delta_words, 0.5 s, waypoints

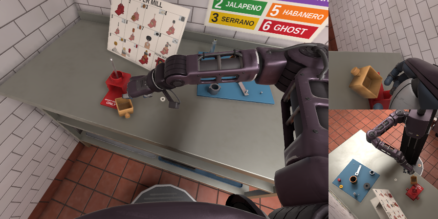R -91 420 323, -17 91 38, -98 -11 -18, 21, tips 13 16 91, 14 62 92, 5 37 62, -8 34 55, -18 33 50. Base. Head -2 57. Camera 514, 0 84 54, 100 0 0

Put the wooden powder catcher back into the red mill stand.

R left 37 down 8 near 25 tipaway 10 ccw 10 tipleft 3t500500500i500500500m500500500r500500500l500500500
